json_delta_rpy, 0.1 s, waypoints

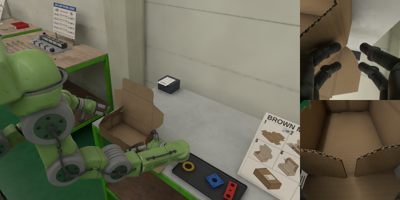R 506 -98 828, 0 91 -42, 100 -1 0, 126, tips 19 -92 135, 18 92 135, -18 92 135, -18 -91 136. L 490 150 924, 80 -11 -59, 1 98 -17, 29, tips 19 23 147, 18 -22 147, -18 -23 147, -18 23 147. Base. Camera -73 -671 1614, 63 56 -54, 67 -75 0

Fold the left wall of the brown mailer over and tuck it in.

{"right": {"position": {"x": -0.1, "y": 0.1, "z": 0.2}, "rotation": {"roll": -0.1, "pitch": 0.0, "yaw": 0.7}, "thumb": {"thumb_x": -1.0, "thumb_y": 2.3, "thumb_z": 1.1}, "index": {"index_x": 0.0, "index_y": -1.6, "index_z": 0.8}, "middle": {"middle_x": 0.0, "middle_y": 0.5, "middle_z": -0.5}, "ring": {"ring_x": 0.0, "ring_y": 0.1, "ring_z": 0.1}}, "left": {"position": {"x": 0.0, "y": 0.0, "z": -0.2}, "rotation": {"roll": -0.7, "pitch": -0.5, "yaw": 0.2}, "grip": 0.24, "thumb": {"thumb_x": 0.0, "thumb_y": 0.1, "thumb_z": 0.0}, "index": {"index_x": 0.0, "index_y": -2.1, "index_z": -0.1}, "middle": {"middle_x": 0.0, "middle_y": 0.3, "middle_z": 0.1}, "ring": {"ring_x": 0.0, "ring_y": -0.8, "ring_z": -0.7}}, "base": {"forward": 0.1, "left": 0.0, "turn_left": 0.0}}
